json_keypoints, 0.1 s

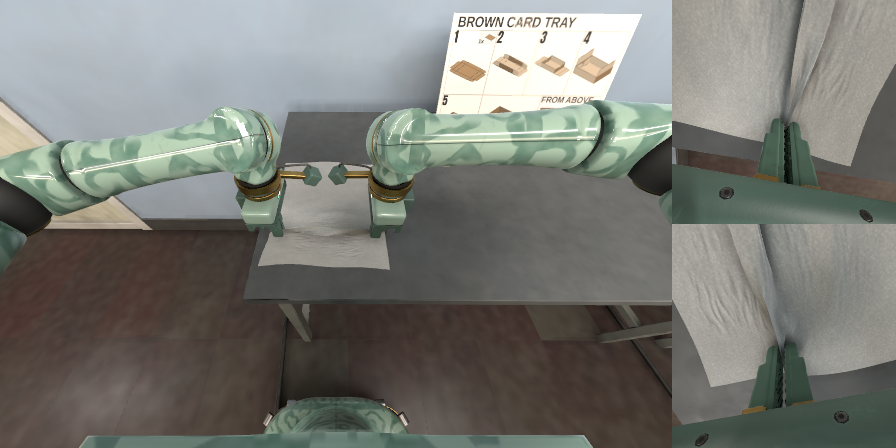R 497 -83 13, 0 2 -100, 100 -2 0, 5. L 499 120 13, 0 -1 -100, -100 3 0, 3. Base. Head 0 54. Camera 236 0 400, 58 0 -81, 0 -100 0
{"right": {"points": [496.9, -85.1, 133.3, 484.9, -82.7, 13.3, 509.8, -83.1, 13.4]}, "left": {"points": [499.5, 121.1, 133.3, 487.8, 120.9, 13.3, 511.0, 120.1, 13.3]}, "base": [0.0, 0.0, 0.000], "head": [-0.001, 0.949]}

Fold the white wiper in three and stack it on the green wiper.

{"right": {"points": [497.4, -84.9, 128.7, 487.7, -83.6, 8.7, 507.7, -83.9, 8.8]}, "left": {"points": [500.3, 121.6, 129.7, 489.9, 121.5, 9.7, 509.9, 120.8, 9.7]}, "base": [0.0, 0.1, 0.000]}
